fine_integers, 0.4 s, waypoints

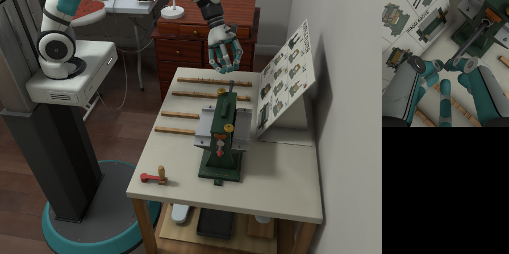R 630 128 177, 39 -47 -80, -87 9 -48, 29, tips 0 -18 147, 17 -5 147, 17 23 146, -12 16 147, -18 -6 147. Base. Camera 718 -916 835, -17 72 -67, 98 19 -5
62998,12780,17723,-18616,23103,-10000,2869,0,-1816,14694,1734,-543,14711,1712,2340,14631,-1152,1621,14678,-1806,-556,14688,0,0,0

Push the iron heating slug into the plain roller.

63497,15492,12242,-14813,23797,-15993,1825,0,-966,14612,817,-275,14547,1614,2202,14578,-691,895,14645,-1003,-334,14700,2,1,1
